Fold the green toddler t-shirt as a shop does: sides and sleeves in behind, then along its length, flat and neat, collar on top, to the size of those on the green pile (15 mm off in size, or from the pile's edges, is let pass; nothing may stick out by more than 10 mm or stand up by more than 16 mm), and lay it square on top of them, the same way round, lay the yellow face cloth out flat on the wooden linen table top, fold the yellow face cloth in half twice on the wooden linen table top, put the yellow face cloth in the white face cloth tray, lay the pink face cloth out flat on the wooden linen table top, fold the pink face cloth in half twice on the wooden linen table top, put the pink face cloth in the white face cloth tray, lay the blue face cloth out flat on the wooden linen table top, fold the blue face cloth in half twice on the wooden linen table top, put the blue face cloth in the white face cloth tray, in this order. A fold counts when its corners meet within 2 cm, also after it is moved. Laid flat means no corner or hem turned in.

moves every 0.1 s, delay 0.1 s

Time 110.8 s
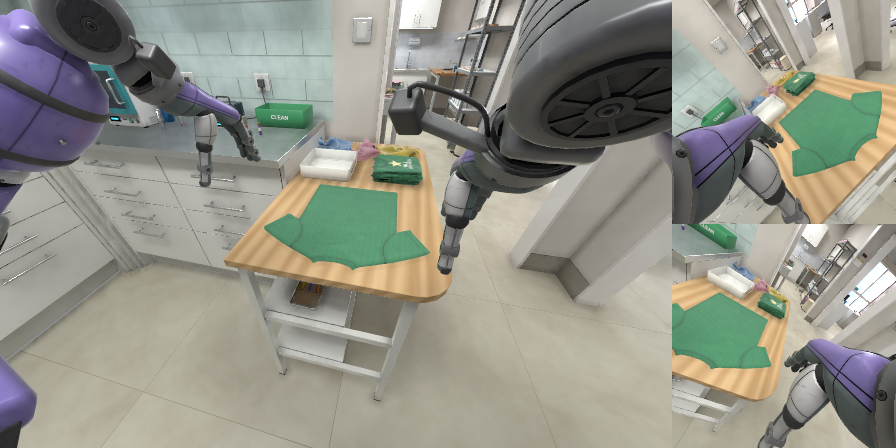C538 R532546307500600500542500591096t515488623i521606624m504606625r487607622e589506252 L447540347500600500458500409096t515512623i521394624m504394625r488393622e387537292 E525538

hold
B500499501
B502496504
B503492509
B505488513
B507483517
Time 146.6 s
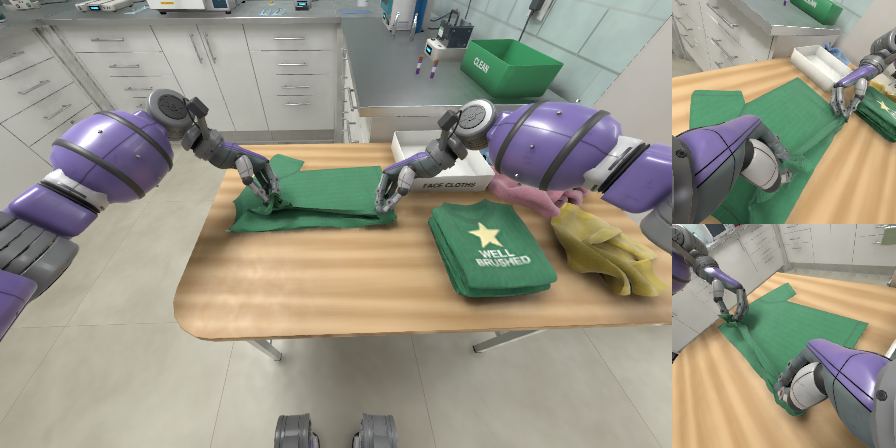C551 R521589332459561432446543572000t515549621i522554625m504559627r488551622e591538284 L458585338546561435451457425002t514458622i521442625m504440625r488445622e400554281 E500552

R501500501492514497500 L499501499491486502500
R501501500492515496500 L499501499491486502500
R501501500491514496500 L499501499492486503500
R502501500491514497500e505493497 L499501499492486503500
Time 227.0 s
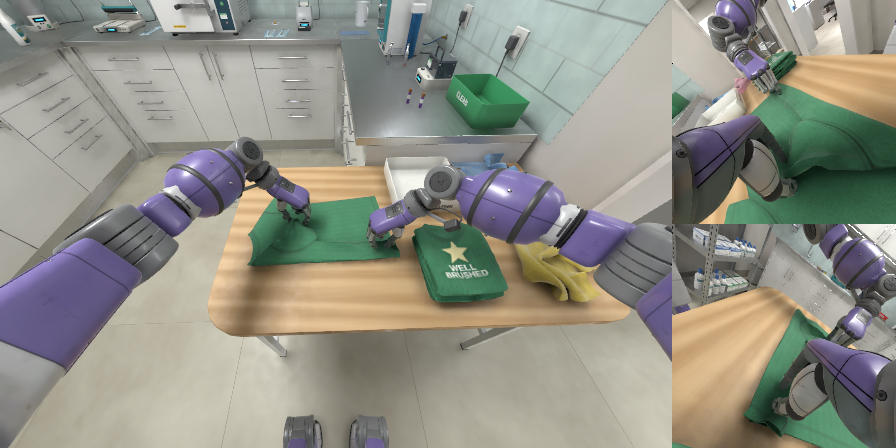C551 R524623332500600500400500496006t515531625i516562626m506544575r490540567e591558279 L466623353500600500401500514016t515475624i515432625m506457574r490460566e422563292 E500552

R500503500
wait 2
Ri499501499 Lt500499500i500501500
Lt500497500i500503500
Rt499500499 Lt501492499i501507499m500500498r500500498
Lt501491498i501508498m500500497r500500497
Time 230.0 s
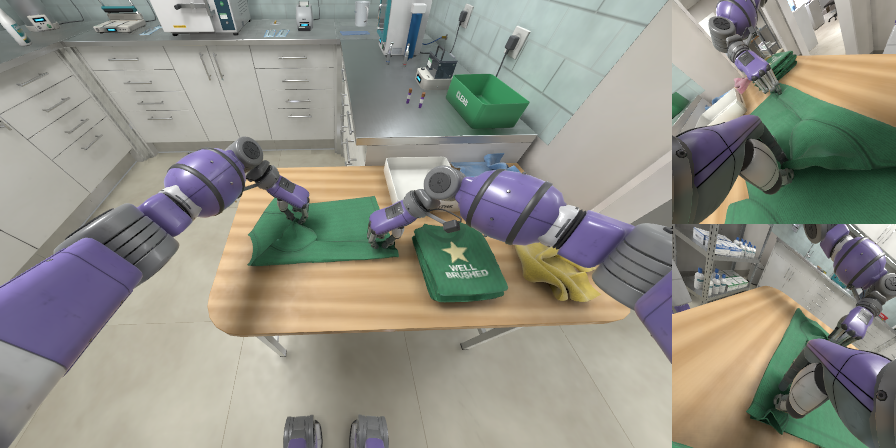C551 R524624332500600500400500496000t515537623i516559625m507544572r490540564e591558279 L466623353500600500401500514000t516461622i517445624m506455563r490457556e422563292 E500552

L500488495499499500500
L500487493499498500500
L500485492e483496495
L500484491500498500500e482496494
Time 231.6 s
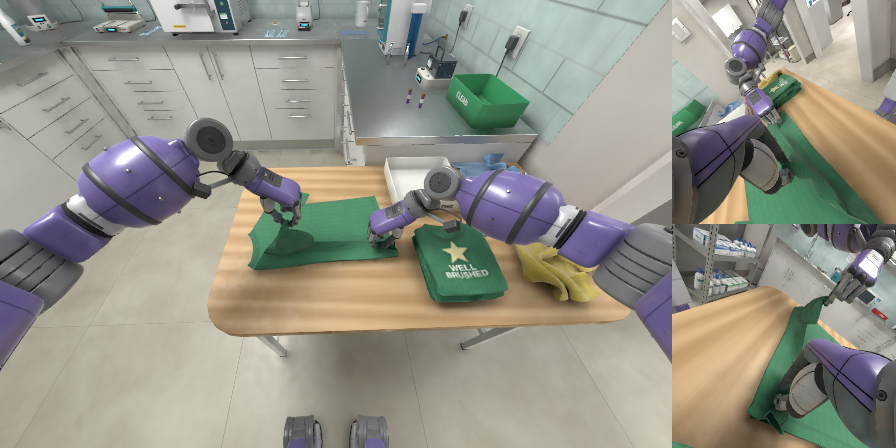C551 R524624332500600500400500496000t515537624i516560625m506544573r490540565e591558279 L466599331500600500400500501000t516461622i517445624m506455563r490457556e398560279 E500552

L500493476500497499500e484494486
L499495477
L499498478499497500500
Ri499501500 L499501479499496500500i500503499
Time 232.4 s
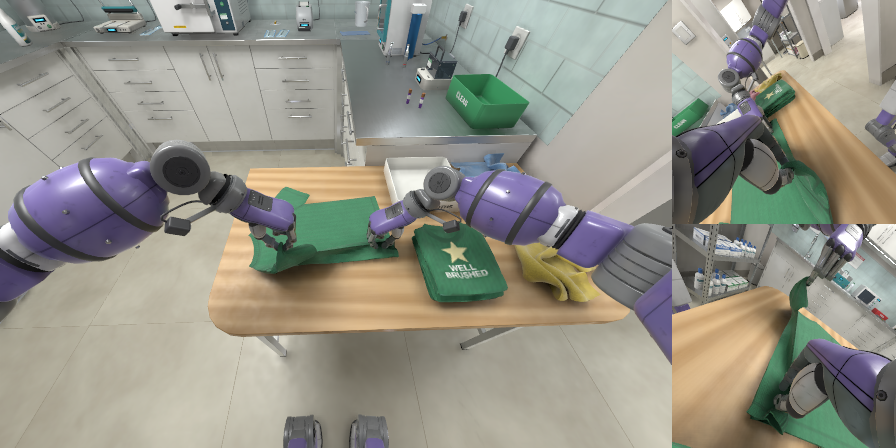C551 R524624332500600500400500496000t515537624i516560625m506544573r490540565e591558279 L466597313500600500400500492000t516461622i517445624m506455563r490457556e387558267 E500552

L500505486500498500500
L500505487500498500500
L500504492
L500502497500499500500
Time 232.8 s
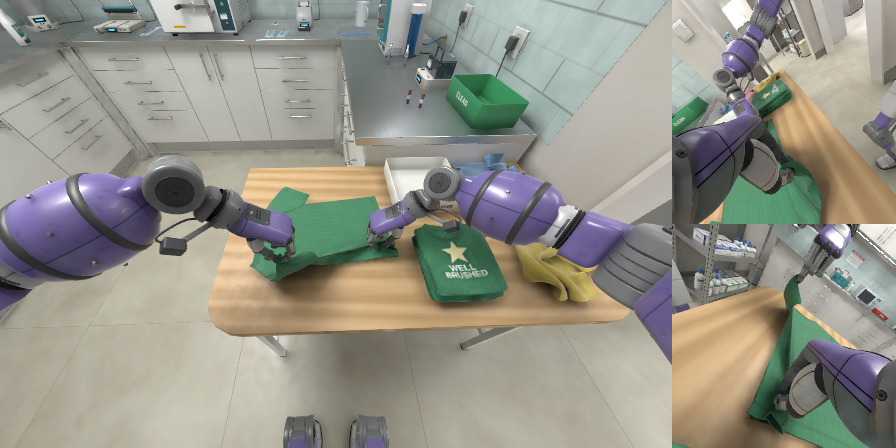C551 R524624332500600500400500496000t515537624i516560625m506544573r490540565e591558279 L466599308500600499401500489000t516461622i517444624m506455563r490457556e384558263 E500552

hold
L500500500
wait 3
L501504500
L502509500
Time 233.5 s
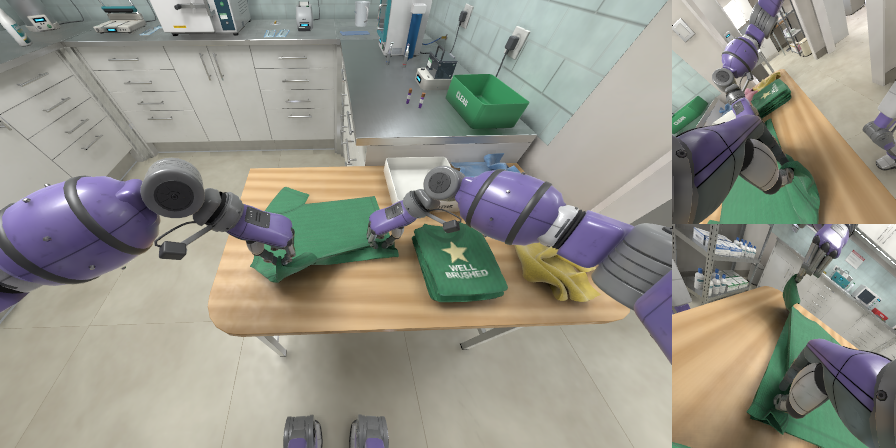C551 R524624332500600500400500496000t515537624i516560625m506544573r490540565e591558279 L465599307500600500401500489000t516461622i517444624m506455563r490457556e384558262 E500552

L503513500
L503514501
L502514502
L502513503500499500500
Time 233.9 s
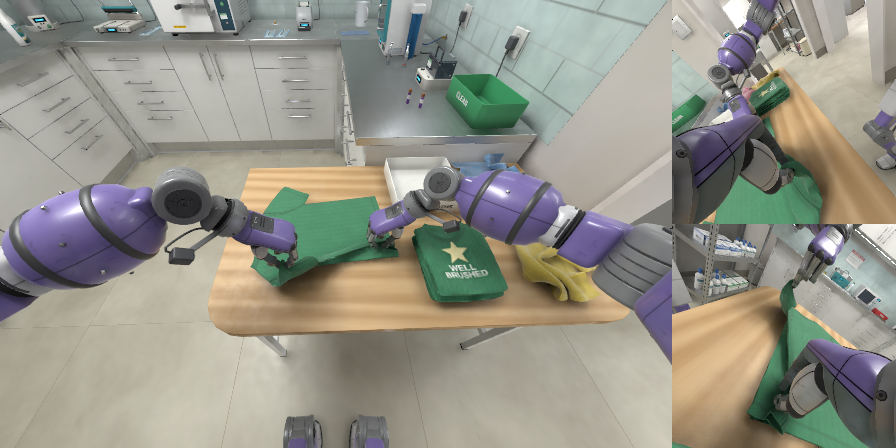C551 R524624332500600500400500496000t515537624i516560625m506544573r490540565e591558279 L466604307500600500401500489000t516461622i517445624m506455563r490457556e385560262 E500552

L501511505
L500509508
L497508514
L496506519
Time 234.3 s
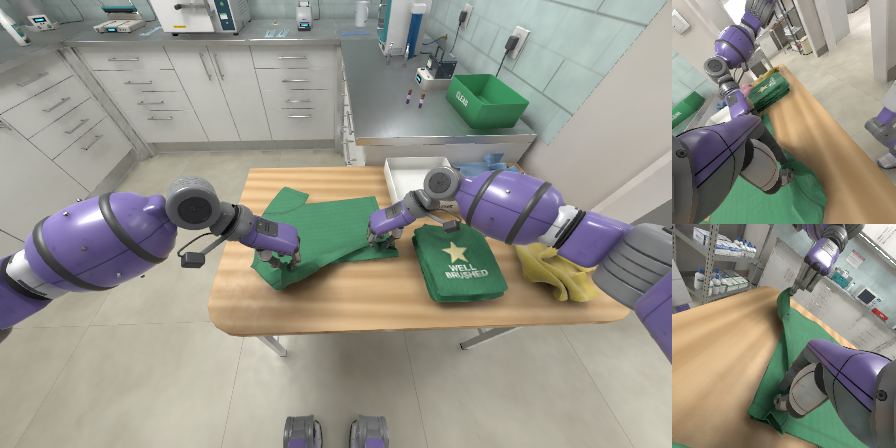C551 R524624332500600500400500496000t515537624i516560625m506544573r490540565e591558279 L467609310500600499401500488000t516461622i517445624m506455562r490457556e387562263 E500552

L495505522
L495505521501500500500
L495505520
L495505520
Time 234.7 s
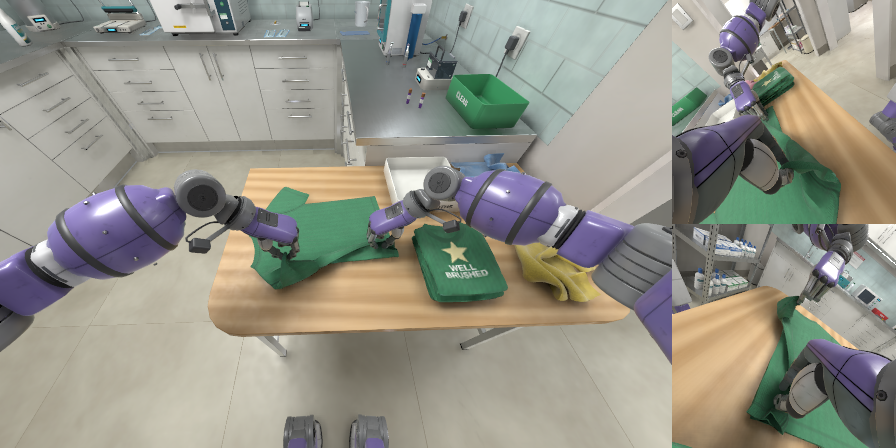C551 R524624332500600500400500496000t515537624i516560625m506544573r490540565e591558279 L465611318500600500401500488000t516461622i517445624m506455562r490457556e389563266 E500552

L495504521
L495504521
L495504520
L496504519
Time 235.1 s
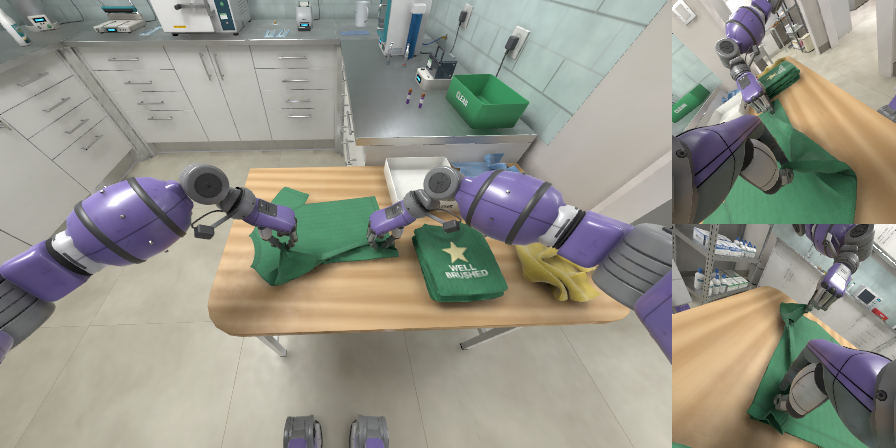C551 R524624332500600500400500496000t515537624i516560625m506544573r490540565e591558279 L463613327500600500401500488000t516461622i517445624m506455562r490457556e393564270 E500552

L496504518
L497505517
L497506516
L497506515
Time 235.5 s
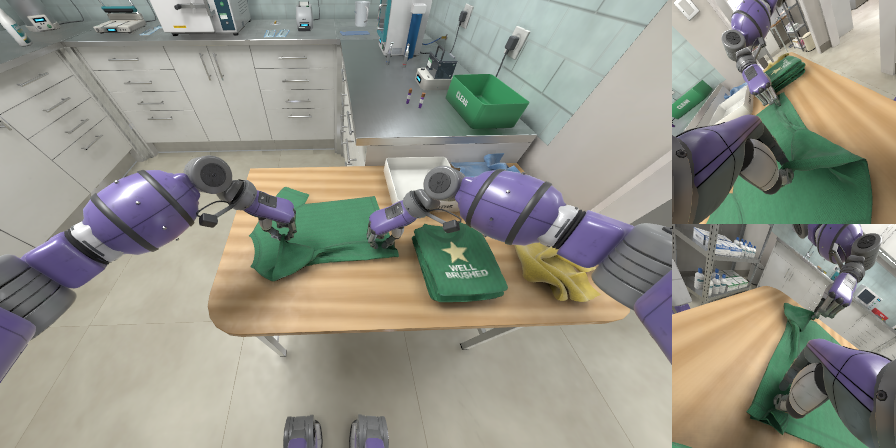C551 R524624332500600500400500496000t515537624i516560625m506544573r490540565e591558279 L461615333500600500401500488000t516461622i517445624m506455562r490457556e396565273 E500552

L498506514
L498506512
L498505510
L498504508
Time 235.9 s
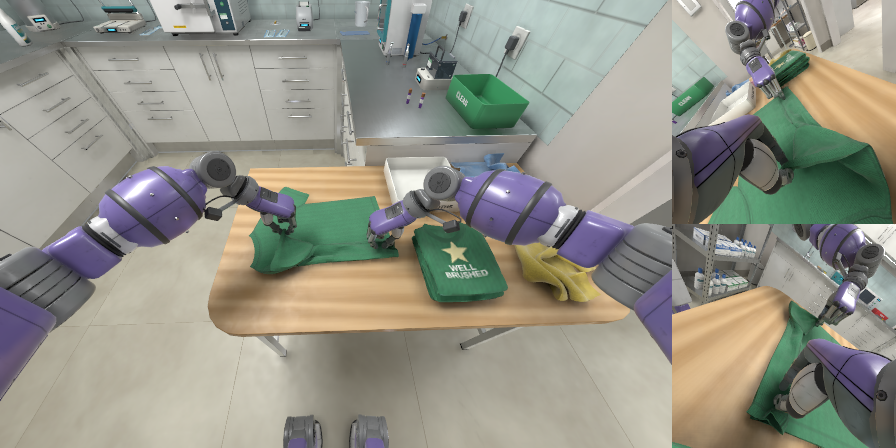C551 R524624332500600500400500496000t515537624i516560625m506544573r490540565e591558279 L460617339500600500401500488000t516461622i517445624m506455562r490457556e399566276 E500552

L499503505
L500501502
hold
hold
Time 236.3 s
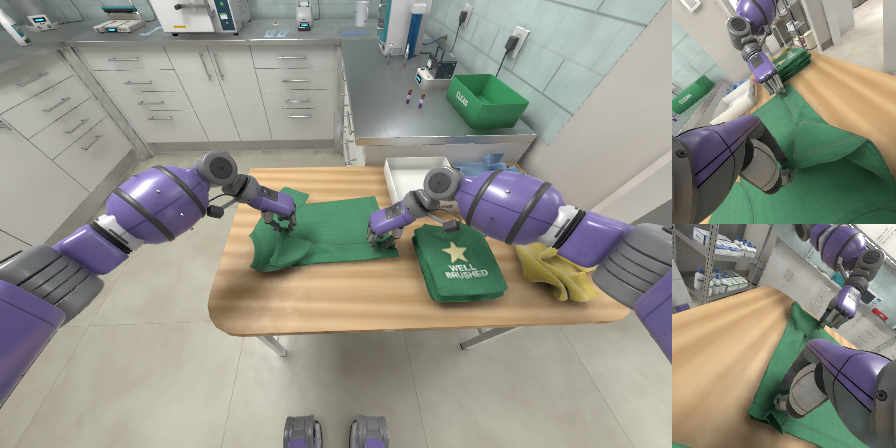C551 R524624332500600500400500496000t515537624i516560625m506544573r490540565e591558279 L460618341500600500401500488000t516461622i517445624m506455562r490457556e401566277 E500552

L500502502
L499504505
L499506507e504499505
L499507507e505499506
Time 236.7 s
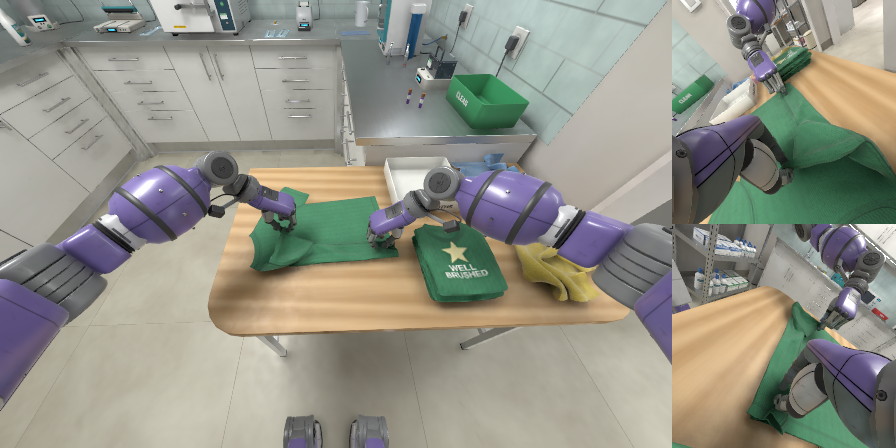C551 R524624332500600500400500496000t515537624i516560625m506544573r490540565e591558279 L460619342500600500401500488000t516461622i517445624m506455562r490457556e401566278 E500552

L499508508
L499508508
L499507507
L499505505
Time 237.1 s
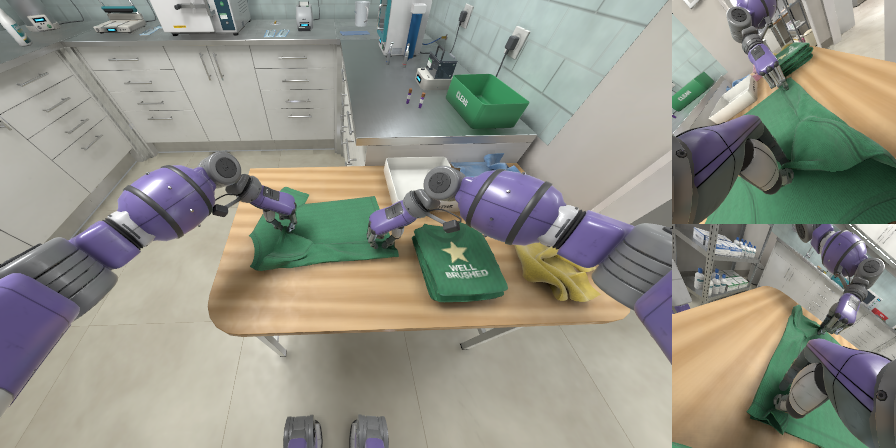C551 R524624332500600500400500496000t515537624i516560625m506544573r490540565e591558279 L459622345500600500401500488000t516461622i517445624m506455562r490457556e404566280 E500552

L499503503
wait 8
Lt500498500i500502500m500500501
Lt500502501i500498501m500502503r500501504
L500499500t500509501i499492501m500502506r500501505
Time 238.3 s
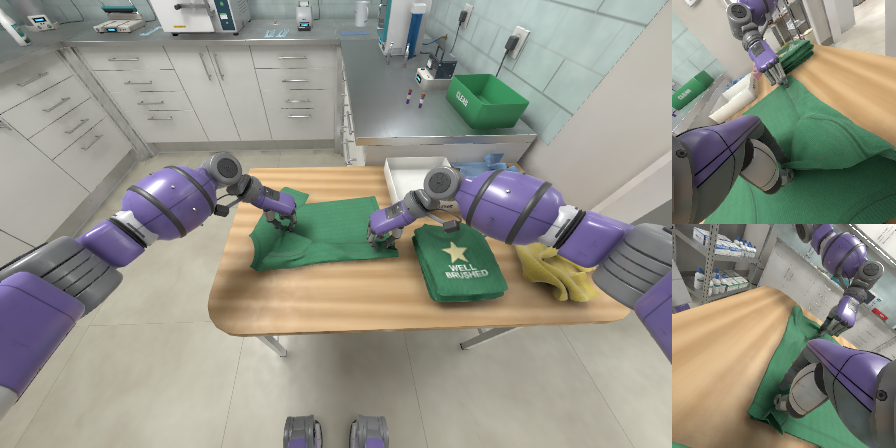C551 R524624332500600500400500496000t515537624i516560625m506544573r490540565e591558279 L459623346500600500401500488000t516461623i517445624m506455563r490457556e405566280 E500552

L500496500t499510501i498491501m500501510r500503507
L500494499t499508501r500502507
L500493499t499506501i499494501
L500495499i500497500m500500502
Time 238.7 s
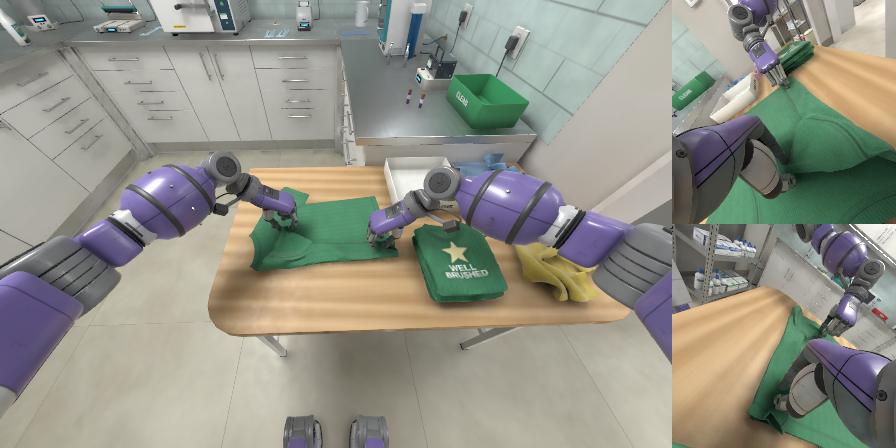C551 R524624332500600500400500496000t515537624i516560625m506544573r490540565e591558279 L459622346500600500401500488009t515470624i515436625m506457572r490460564e405566280 E500552

L500497500m500500501
Lt500501500
hold
hold
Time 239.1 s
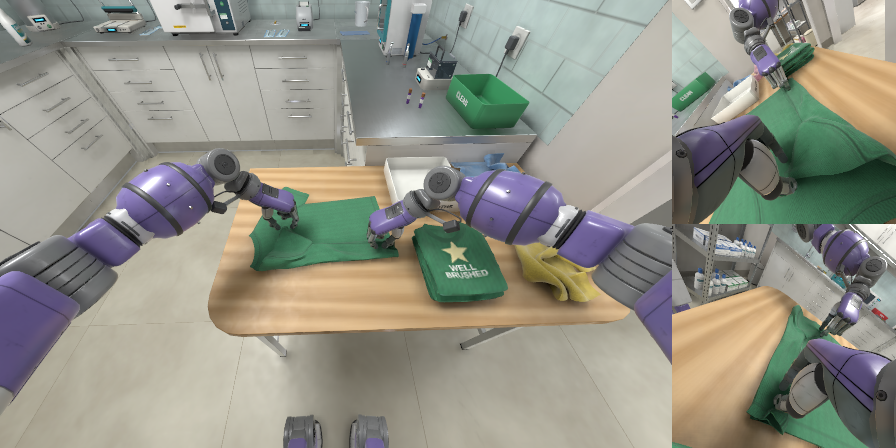C551 R524624332500600500400500496000t515537624i516560625m506544573r490540565e591558279 L459620346500600500401500488014t515473624i515433625m506457574r490460566e404566280 E500552

L500497498t500502500i500498500
L500493497t500503500i500497500
L499490495
L499488494t501502500i500498500
L499488492499501500500t501502500i500498500
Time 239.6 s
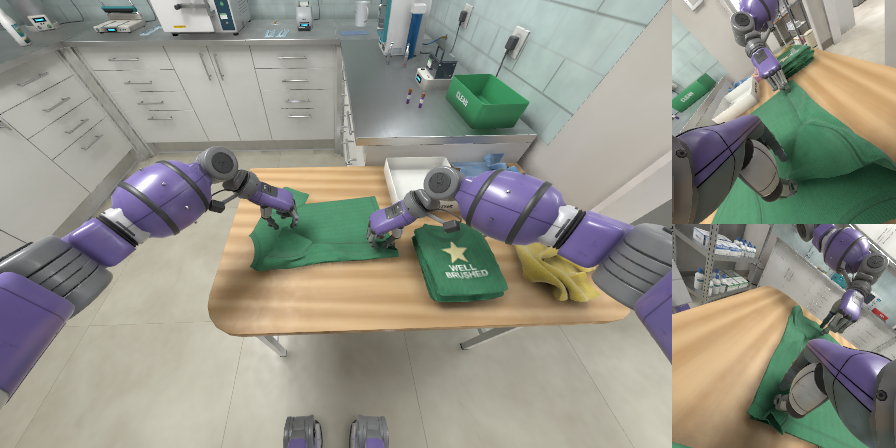C551 R524624332500600500400500496000t515537624i516560625m506544573r490540565e591558279 L459618345500600500401500488017t515476624i515431625m506457574r490460566e403565279 E500552

L499488491t500502500i499497500
L499490490t500504500i500497500
L499492489t500503500
L499496487t500504500i500496500
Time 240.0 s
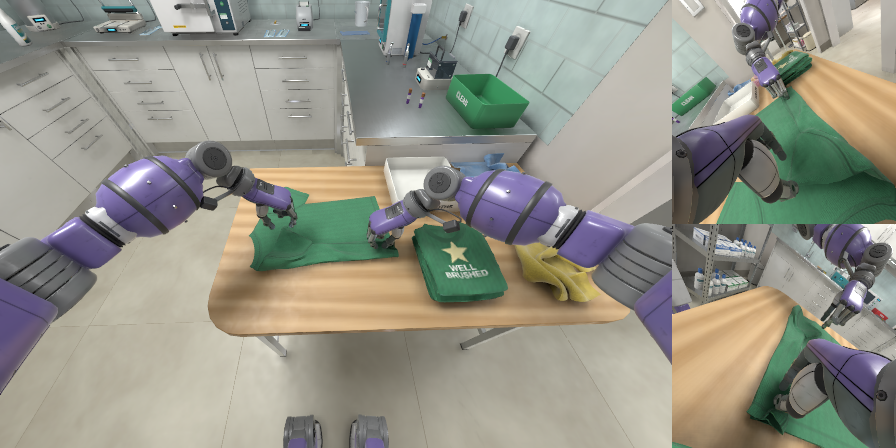C551 R524624332500600500400500496000t515537624i516560625m506544573r490540565e591558279 L458613340500600500401500489022t515479624i515427625m506457574r490460566e398563277 E500552

L499498485t500502500i500498500
L499501482t500505500i500495500
L499501481t500502500i500498500
L499502480t500505500i500495500
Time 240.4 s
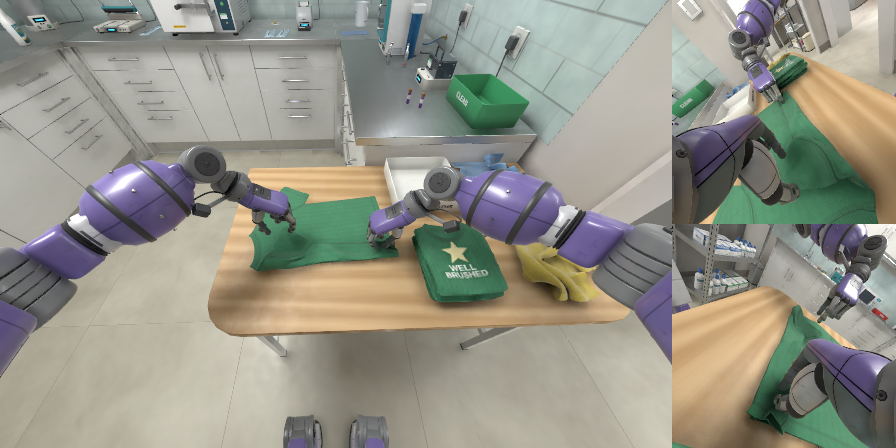C551 R524624332500600500400500496000t515537624i516560625m506544573r490540565e591558279 L458612334500600500401500489028t515483624i515423625m506457574r490460566e394563272 E500552

L499502482t500502500i500498500
L500503483t500505500i500496500e490497490
L500504486
L500509490
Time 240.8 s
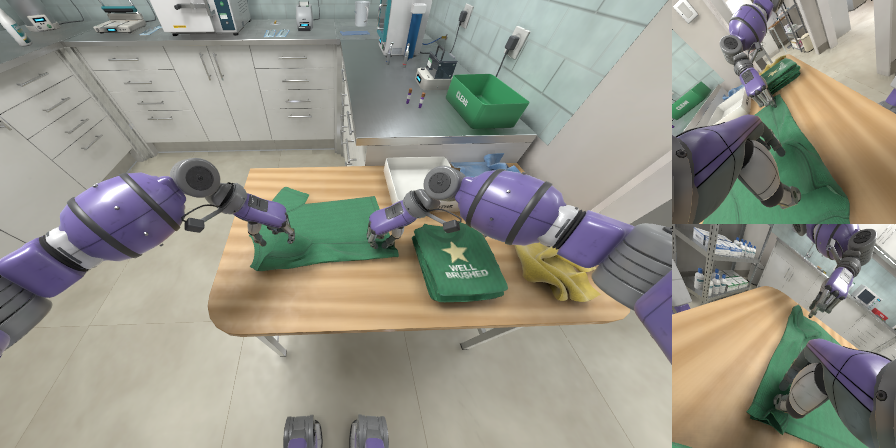C551 R524624332500600500400500496000t515537624i516560625m506544573r490540565e591558279 L457613327500600500401500488033t515486624i515420625m506457574r490460566e391563268 E500552

L500514492
L500515493
L500513493
L500512493
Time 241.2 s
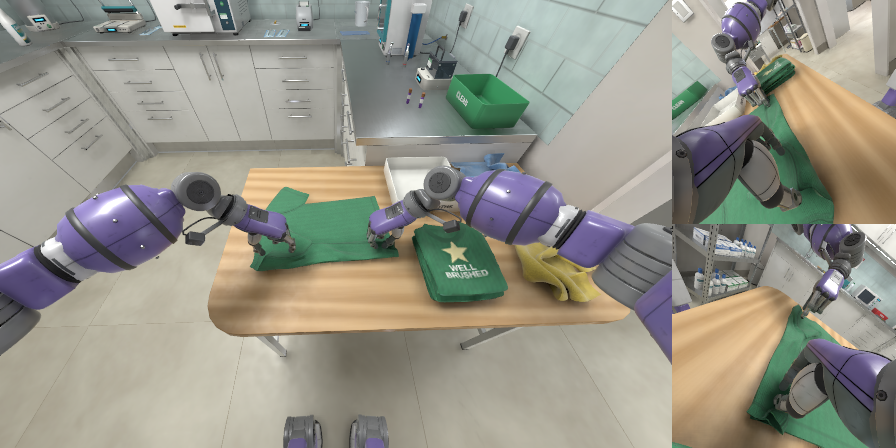C551 R524624332500600500400500496000t515537624i516560625m506544573r490540565e591558279 L457617323500600499401500489036t515489624i515418625m506457574r490460566e389564266 E500552

L500510494
L500509495
L500507496
L500504497
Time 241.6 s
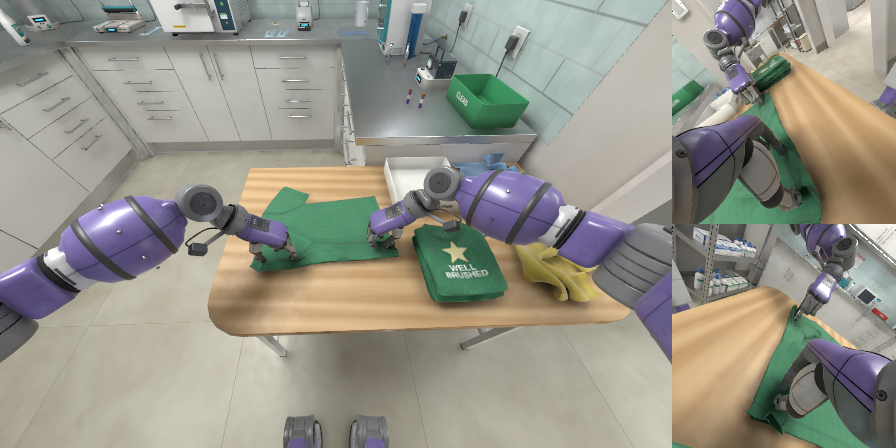C551 R524624332500600500400500496000t515537624i516560625m506544573r490540565e591558279 L458622321500600499401500489037t515489624i515418625m506457574r490460566e389565264 E500552

hold
hold
hold
L501500498
L501499495500499500500
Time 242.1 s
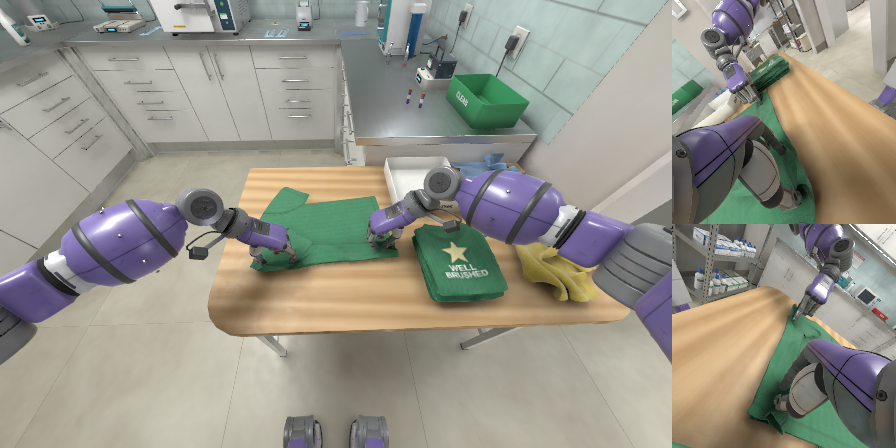C551 R524624332500600500400500496000t515537624i516560625m506544573r490540565e591558279 L458623320500600499401500489037t515489624i515418625m506457574r490460566e389566263 E500552

L501499493
L501499492
L501499490
L500499489501500500500
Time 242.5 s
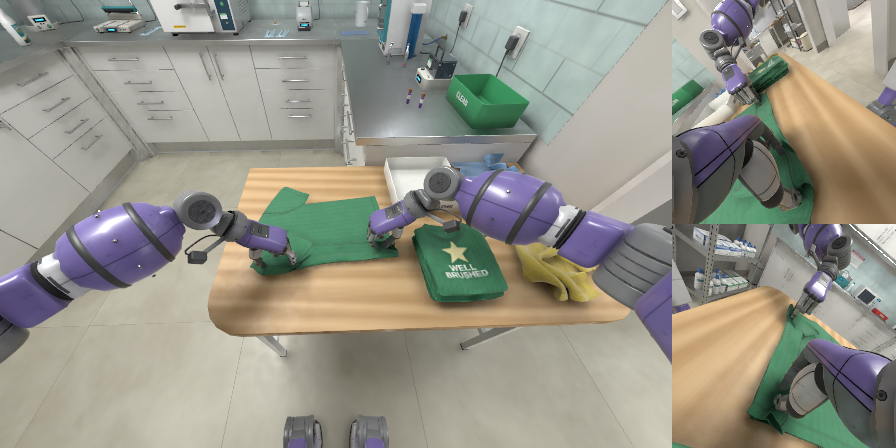C551 R524624332500600500400500496000t515537624i516560625m506544573r490540565e591558279 L458622318500600499401500488037t515489624i515418625m506457574r490460566e388565262 E500552

L500500489
L501499489
L502495490
L502491492t500499500
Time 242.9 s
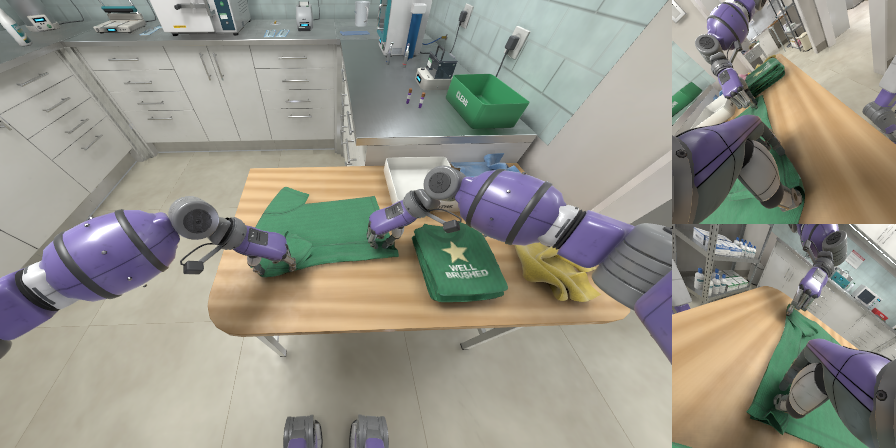C551 R524624332500600500400500496000t515537624i516560625m506544573r490540565e591558279 L458622313500600500401500488037t515489624i515418625m506457574r490460566e385564259 E500552

L502489495
L502488499i500501500
L502488501
L502488503
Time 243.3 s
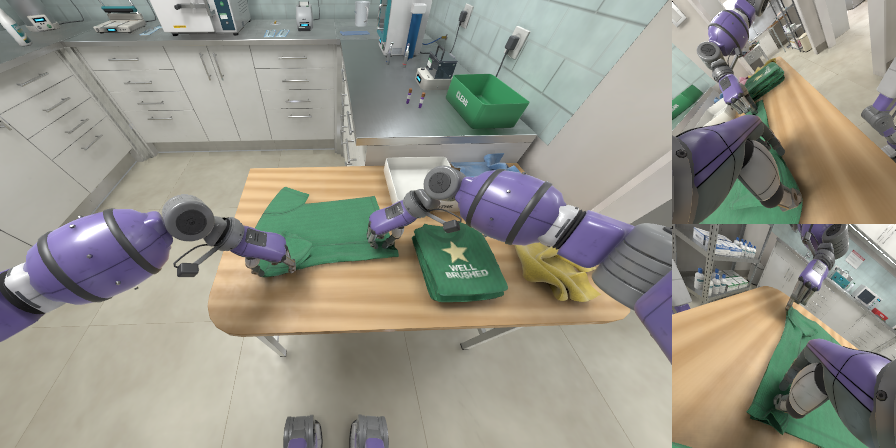C551 R524624332500600500400500496000t515537624i516560625m506544573r490540565e591558279 L459618311500600501401500488036t515488624i515418625m506457574r490460566e384563258 E500552

L502489504t500495500i500505500m500500499r500500499
L502489505t500499500i500501500m500499500r500499500
L502489506t500496500i500504500r500500499
L502490507t500501500i500499500m500500501r500500501
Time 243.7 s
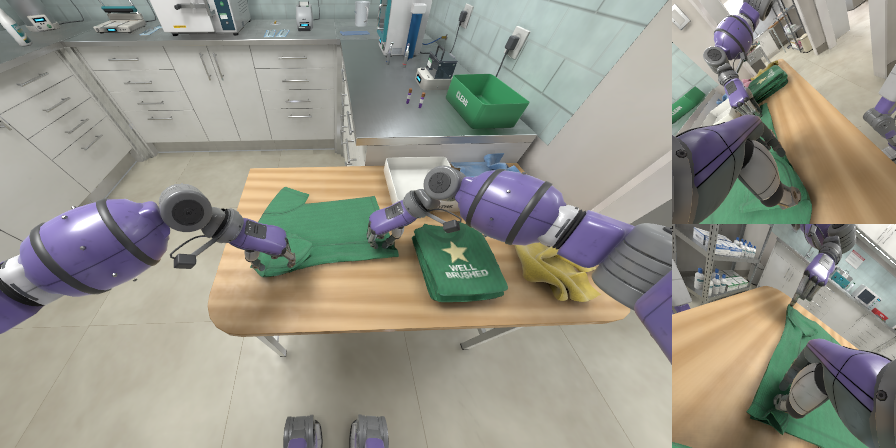C551 R524624332500600500400500496000t515537624i516560625m506544573r490540565e591558279 L460613312500600500401500488032t515485624i515421625m506457574r490460566e384562260 E500552

L503491509
L502492509t500501500
L502493508
L501494507
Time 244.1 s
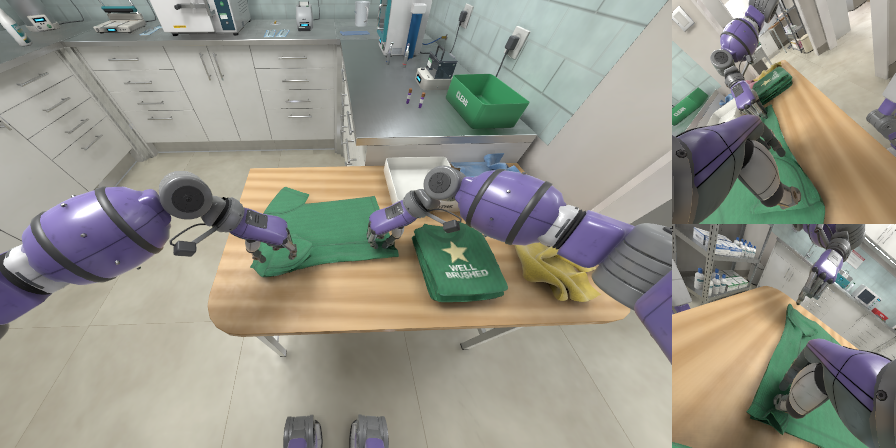C551 R524624332500600500400500496000t515537624i516560625m506544573r490540565e591558279 L461609316500600500401500488033t515486624i515421625m506456575r490460567e386561263 E500552

L501496505
hold
hold
hold
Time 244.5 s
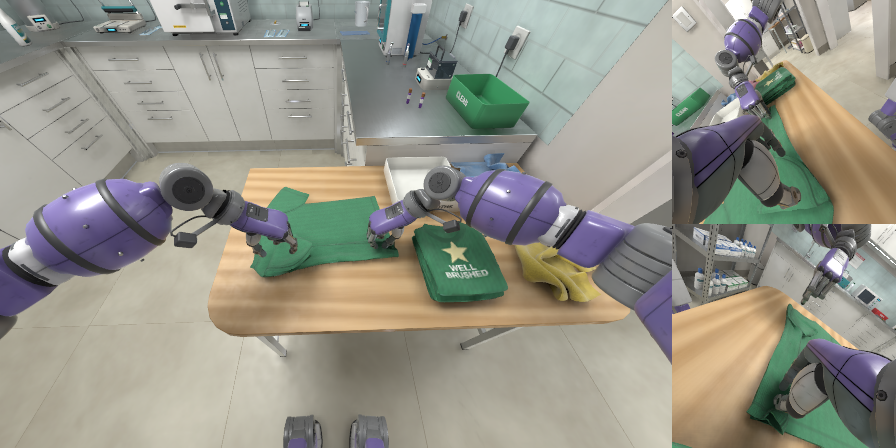C551 R524624332500600500400500496000t515537624i516560625m506544573r490540565e591558279 L461607317500600500401500488032t515486624i515421625m506456575r490460567e386561264 E500552

L493501502500497500500t500498500i500502500r500500499
L485502505500494500500t500493499i500506499m500500498r500500498
L479504507500491500500t500495500i500505500m500500499r500500499
L477506508500490500500t500496500i500504500m500500501
L478508507500489500500t500497500i500503500m500500501r500500501e490492489
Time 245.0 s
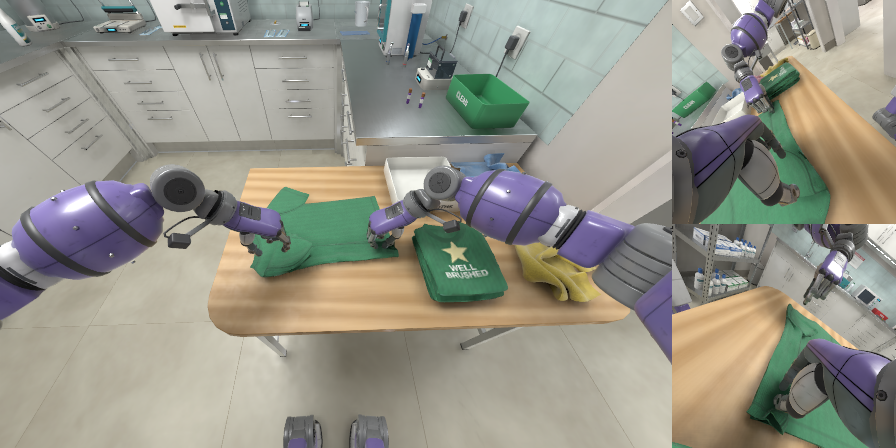C551 R524624332500600500400500496000t515537624i516560625m506544573r490540565e591558279 L456608319500600500402500481025t515481624i515425625m506456573r490460565e384560261 E500552

L479511506499488500500t500494500i500504500
L483512505500487500500t500496500i500504500
L487514503500487500500t500496500i500506500
L490517501500488500500t500496500i500504500
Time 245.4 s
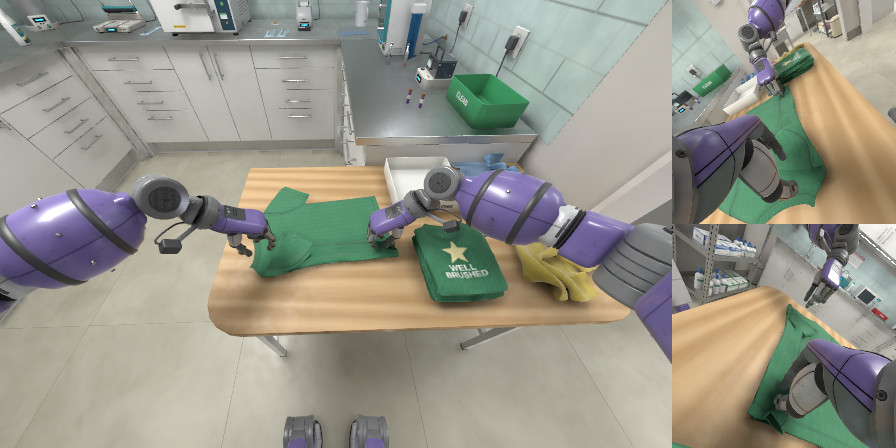C551 R524624332500600500400500496000t515537624i516560625m506544573r490540565e591558279 L448612322500600500407500465018t515476624i515429625m506457574r490460566e381558257 E500552

L492520501500489500500i500504500
L495520501500491500500t500496500i500504500
L497517501500493500500t500496500
L499510500501496500500t500499500i499500500
